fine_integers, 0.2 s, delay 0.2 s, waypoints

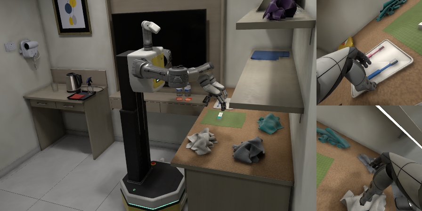R 554 -130 211, 0 0 -100, 96 -28 0, 104, tips 9 -10 133, 25 112 135, 7 113 135, -11 113 131. L 472 461 44, 0 0 -100, -100 0 0, 59, tips 12 -13 134, 25 -90 135, 6 -86 135, -11 -87 131. Base. Camera 884 -1787 887, -37 85 -36, 92 38 -7
55427,-13031,21137,-25107,-18823,8,10370,876,-995,13308,2490,11223,13492,654,11267,13535,-1139,11306,13135,47197,46093,4405,22171,-22240,4,5888,1241,-1271,13356,2451,-8987,13533,632,-8570,13532,-1139,-8659,13145,0,0,0

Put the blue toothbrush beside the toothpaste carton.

55434,-13128,21123,-25003,-18984,-48,10370,877,-993,13308,2491,11222,13493,655,11266,13535,-1140,11305,13136,47190,46173,4387,22174,-22242,-2,4018,1442,-2273,13455,2452,-7937,13533,632,-7469,13531,-1139,-7666,13145,-4,-9,7
